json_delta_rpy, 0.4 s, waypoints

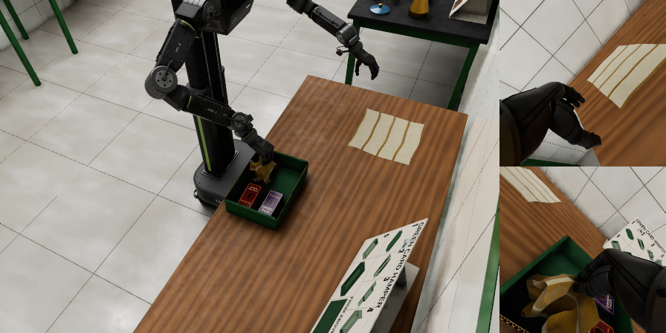R 411 -392 915, 6 0 -100, 100 1 6, 0, tips 13 30 106, 18 42 105, 3 41 106, -11 38 102, -23 40 92. L 602 225 933, 13 -3 -99, -97 18 -14, 62, tips 12 -2 105, 18 -77 105, 3 -77 105, -11 -77 102, -23 -76 91. Base. Camera 902 -1317 2075, -35 56 -75, 89 46 -7

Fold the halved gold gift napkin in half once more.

{"right": {"position": {"x": 32.7, "y": -2.2, "z": -27.5}, "rotation": {"roll": -0.2, "pitch": 3.1, "yaw": -1.1}, "thumb": {"thumb_x": 1.0, "thumb_y": 17.6, "thumb_z": -5.9}, "index": {"index_x": -1.2, "index_y": -6.7, "index_z": -2.6}, "middle": {"middle_x": 1.1, "middle_y": -4.0, "middle_z": -2.7}, "ring": {"ring_x": 0.1, "ring_y": -0.3, "ring_z": -0.2}, "little": {"little_x": 0.0, "little_y": 0.2, "little_z": 0.0}}, "left": {"position": {"x": -0.1, "y": 0.0, "z": -0.1}, "rotation": {"roll": -0.1, "pitch": 0.0, "yaw": 0.0}, "thumb": {"thumb_x": 0.1, "thumb_y": 0.2, "thumb_z": 0.0}, "index": {"index_x": 0.0, "index_y": -0.2, "index_z": 0.0}, "middle": {"middle_x": 0.0, "middle_y": -0.2, "middle_z": 0.4}, "ring": {"ring_x": 0.0, "ring_y": -0.2, "ring_z": 0.0}, "little": {"little_x": -0.1, "little_y": -0.1, "little_z": 0.0}}, "base": {"forward": 0.0, "left": -0.1, "turn_left": 0.0}}
